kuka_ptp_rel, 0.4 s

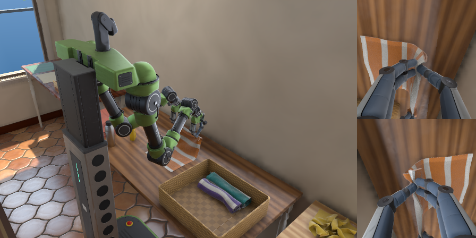R joints -17 12 114 -12 -89 -165, 541 -103 955, -3 0 -100, -100 3 3, 0, tips 0 -7 145, 12 6 146, -12 5 146. L joints -19 13 113 -12 -89 -164, 543 84 955, -3 0 -100, 100 1 -3, 0, tips 0 9 144, 12 -7 146, -12 -7 146. Torso joints 629. Base. Camera -574 -1198 1920, 58 66 -48, 75 -66 1

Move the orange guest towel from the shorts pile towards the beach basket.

R: PTP_REL {A1 0.97, A2 0.08, A3 -5.27, A4 0.67, A5 7.46, A6 -0.59}
L: PTP_REL {A1 0.56, A2 0.32, A3 -5.58, A4 0.20, A5 7.35, A6 -0.04}
